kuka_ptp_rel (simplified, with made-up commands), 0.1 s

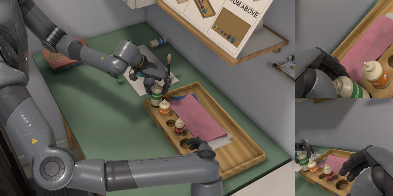R joints 18 54 -5 68 116 -83 -27, 527 -362 178, -32 70 -64, 87 48 8, 50, tips 16 14 124, 27 80 124, 6 80 125, -16 80 121. L joints 22 12 -49 95 -7 -78 54, 550 -10 112, 1 3 -100, -100 5 -1, 37, tips 17 -20 123, 26 -73 124, 6 -73 125, -14 -42 56. Torso joints 744. Camera 261 -930 991, 19 70 -69, 96 -27 -1

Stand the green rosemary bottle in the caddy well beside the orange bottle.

R: PTP_REL {A1 -0.02, A2 0.01, A3 0.00, A4 0.05, A5 0.00, A6 0.03, A7 0.03}
R: GRIP(49.9)
L: PTP_REL {A1 -0.13, A2 0.04, A3 -0.05, A4 -0.26, A5 -0.09, A6 0.37, A7 0.09}
L: GRIP(21.8)
